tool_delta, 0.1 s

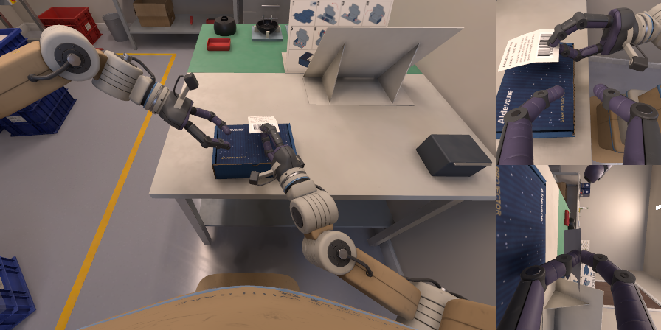R 41 382 375, -34 6 94, 0 -100 7, 0, tips 0 -4 145, 0 7 146. L -54 362 339, 79 61 -8, 4 -18 -98, 36, tips 0 27 146, 0 -26 147. Base. Head 0 54. Camera 1341, 0 81 58, 100 0 0

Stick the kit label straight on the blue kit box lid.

R503489502504501501500t500521487i500469480 L506469514505497505494t500497500i500502500 B500500500 E499500
